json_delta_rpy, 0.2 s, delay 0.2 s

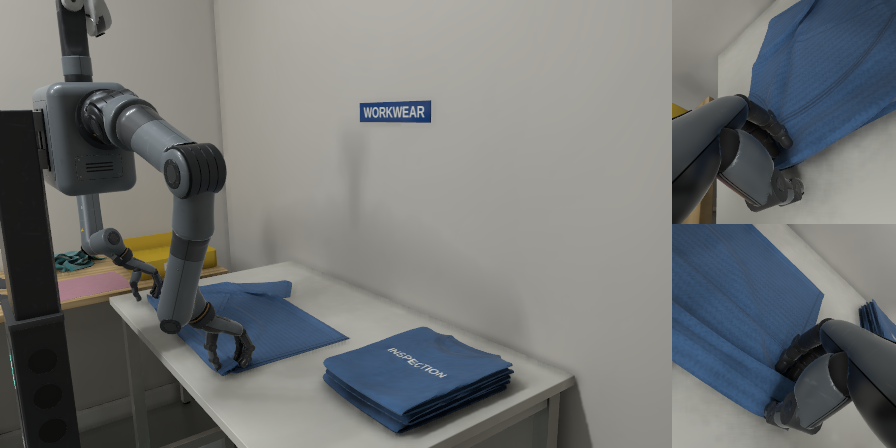R 254 -287 823, 0 0 -100, 100 0 0, 35, tips 17 21 124, 26 72 125, 6 73 125, -15 73 121. L 240 319 826, -2 0 -100, -100 -1 2, 36, tips 17 -21 123, 26 -73 124, 6 -73 124, -15 -72 121. Base. Camera -221 -1450 1405, 55 81 -20, 82 -57 -3

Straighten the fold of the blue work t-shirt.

{"right": {"grip": 0.23, "thumb": {"thumb_x": 0.0, "thumb_y": 1.1, "thumb_z": 0.0}, "index": {"index_x": -0.2, "index_y": -2.4, "index_z": 0.0}, "middle": {"middle_x": 0.0, "middle_y": -2.3, "middle_z": 0.1}, "ring": {"ring_x": 0.1, "ring_y": -1.1, "ring_z": 0.0}}, "left": {"grip": 0.27, "thumb": {"thumb_x": 0.1, "thumb_y": -1.2, "thumb_z": 0.0}, "index": {"index_x": -0.2, "index_y": 1.8, "index_z": 0.0}, "middle": {"middle_x": 0.0, "middle_y": 1.9, "middle_z": 0.0}, "ring": {"ring_x": 0.2, "ring_y": 2.4, "ring_z": 0.0}}}
